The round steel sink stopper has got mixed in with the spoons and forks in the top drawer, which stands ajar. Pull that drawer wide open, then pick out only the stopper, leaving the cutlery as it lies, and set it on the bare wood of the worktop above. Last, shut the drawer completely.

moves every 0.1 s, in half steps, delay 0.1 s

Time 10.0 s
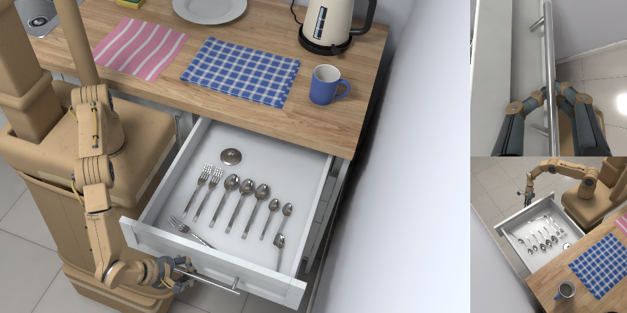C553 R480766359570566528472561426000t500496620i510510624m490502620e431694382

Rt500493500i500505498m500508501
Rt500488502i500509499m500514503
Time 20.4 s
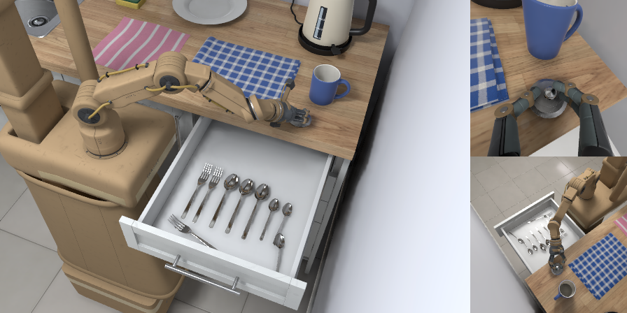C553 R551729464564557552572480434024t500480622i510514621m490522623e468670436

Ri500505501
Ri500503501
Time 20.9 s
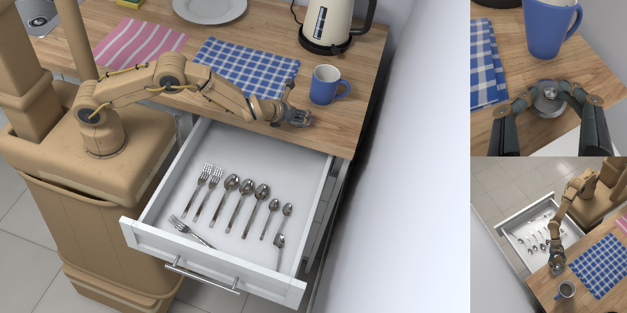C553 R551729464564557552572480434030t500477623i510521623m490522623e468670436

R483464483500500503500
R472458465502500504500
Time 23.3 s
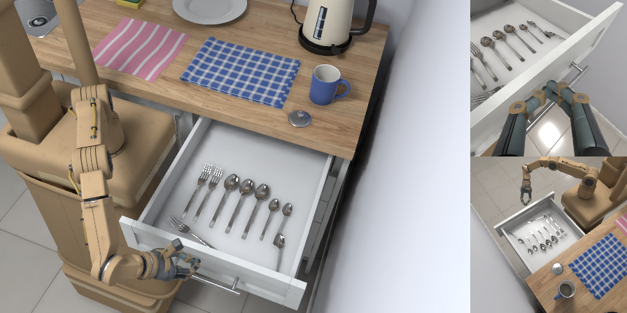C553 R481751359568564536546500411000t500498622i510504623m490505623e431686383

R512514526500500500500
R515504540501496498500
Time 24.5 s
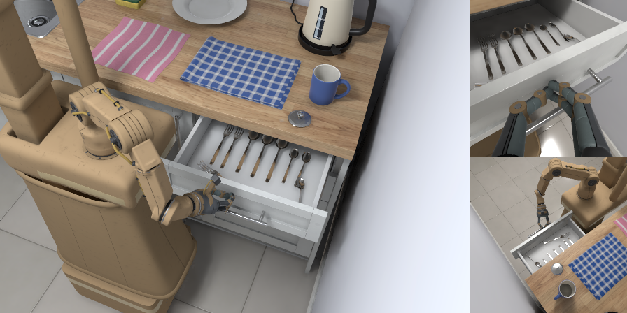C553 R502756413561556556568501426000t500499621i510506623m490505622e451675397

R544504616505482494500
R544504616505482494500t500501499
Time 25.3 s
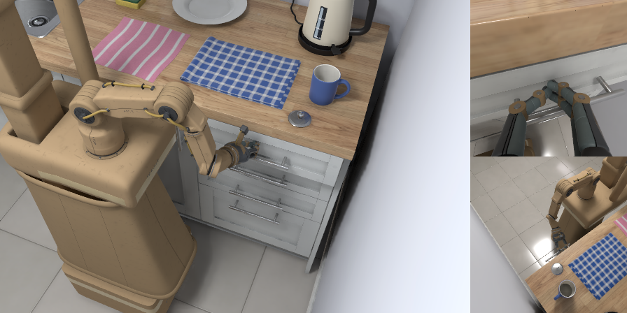C553 R519757459550549571582500443000t500498621i510505623m490505623e470680422

R514498533501500498500
R511498523
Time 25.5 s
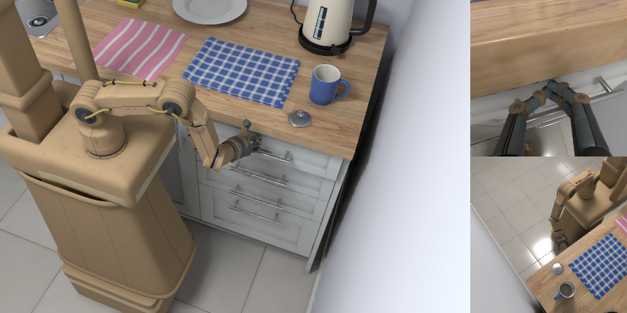C553 R520757463550549571582500443000t500498621i510505623m490505623e471680426

R508498518
hold
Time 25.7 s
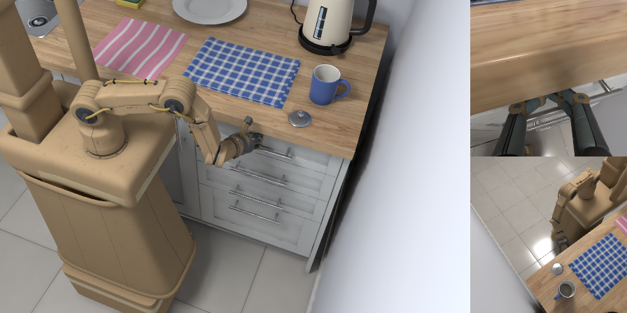C553 R522757466550549572582500443000t500498621i510504623m490505623e472681428

hold
hold
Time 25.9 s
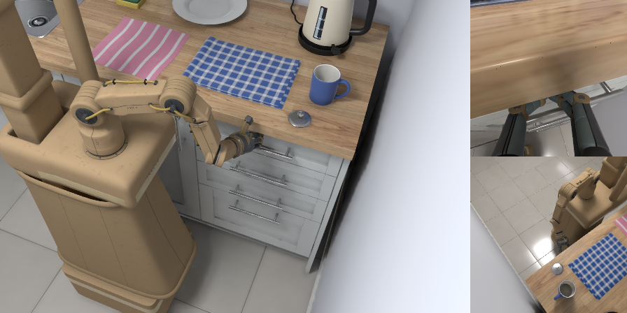C553 R522757466550549572582500443000t500498621i510505623m490505623e472681429

R495488482t500501500i500499500m500500499
R487476460t500498500m500501500
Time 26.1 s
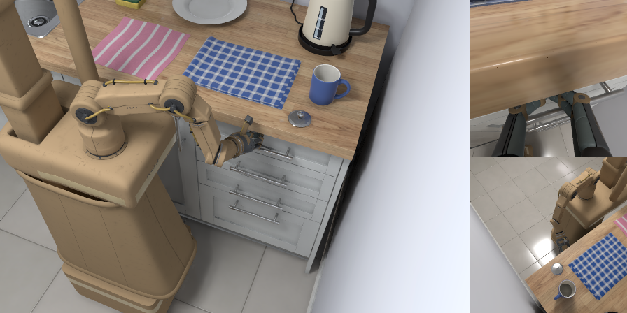C553 R521757466550549572582500443000t500498621i510505623m490505623e472681429

R477466435t500490500i500506500m500507500
R469458420t500484500i500513500m500513500
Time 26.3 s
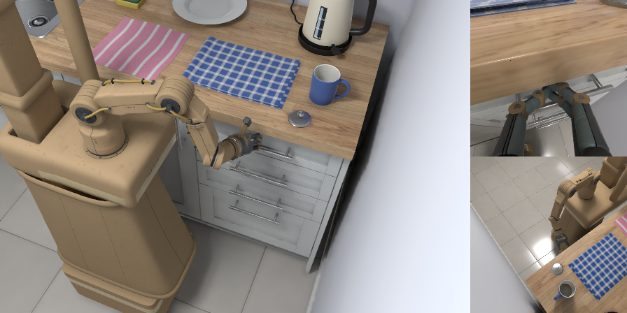C553 R519753458550549571582500443000t500495621i510505623m490506623e469676423

R469454414t500480501i500518501m500518501
R469456417t500480501i500520501m500519501
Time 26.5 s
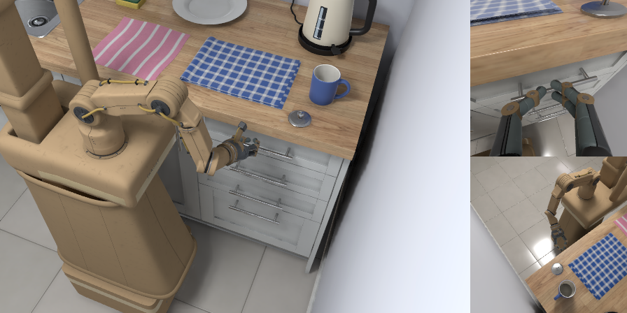C553 R516749451550549571582500443012t500486622i510512623m490513623e467674420

R476466434t500481500i500520500m500519500
R483476453t500481500i500520500m500519500
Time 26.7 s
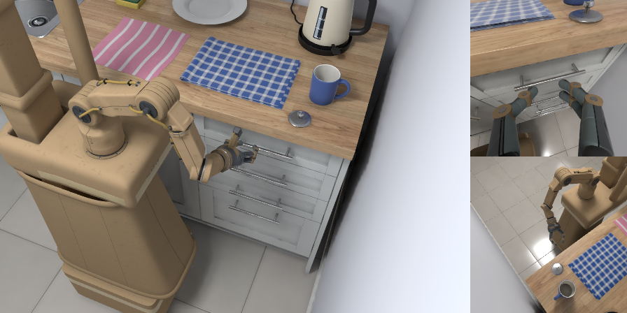C553 R513744443550549571582500443036t500474623i510524624m490524624e463670415

R491488474t500481500i500519500m500519500
Rt500482500i500519500m500519500
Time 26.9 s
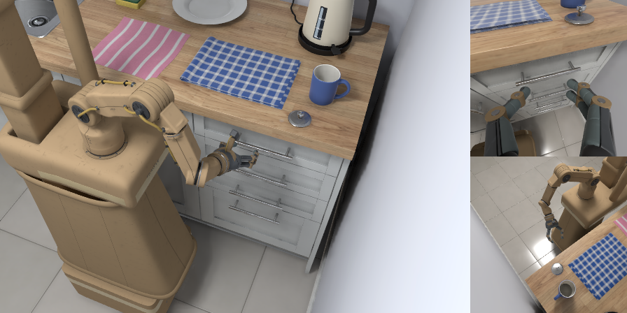C553 R511742439550549572582500443059t500463623i510536624m490536624e460669412

Rt500482499i500519499m500518499
Rt500483500i500517499m500515500
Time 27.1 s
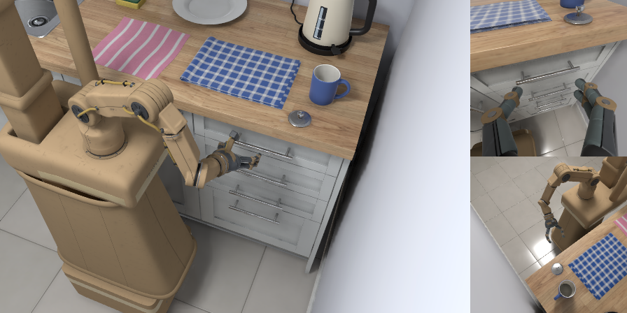C553 R511742439550549572582500443087t500449623i510550624m490550624e460668412

Rt500489500m500510500
Ri500506499m500507499
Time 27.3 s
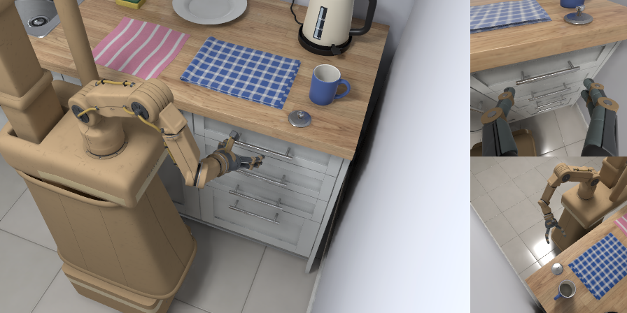C553 R511742439550549572582500443104t500440623i510559623m490557624e460668412

Rt500498500m500504500
hold
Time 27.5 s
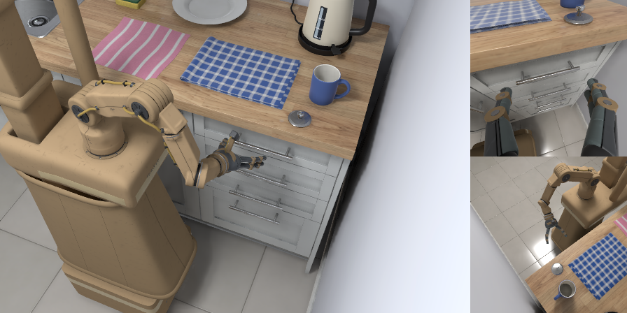C553 R511742439550549572582500443106t500438623i510562623m490561623e460668412

Ri500501500m500501500
hold
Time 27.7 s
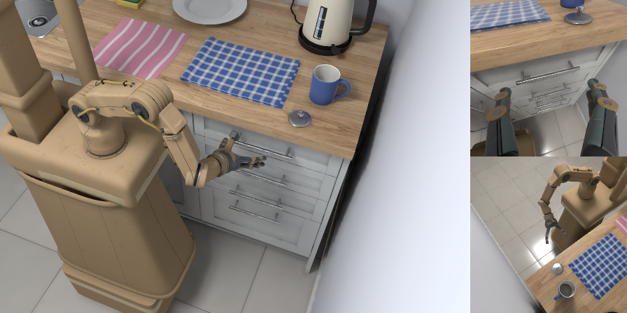C553 R511742439550549572582500443106t500437623i510562623m490563623e460668412

hold
hold
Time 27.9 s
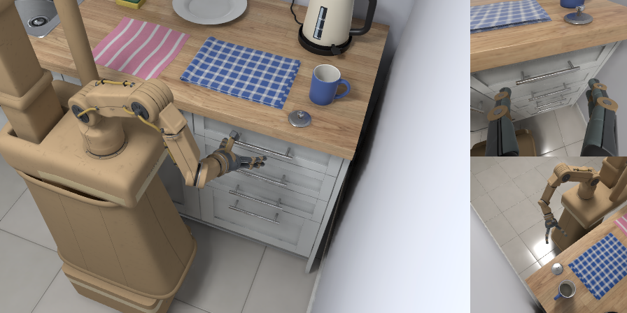C553 R511742439550549572582500443106t500437623i510563623m490563623e460668412

hold
hold
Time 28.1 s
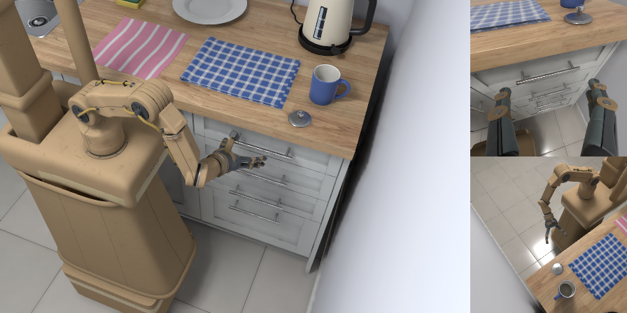C553 R511742439550549572582500443106t500437623i510563623m490563623e460668412

done
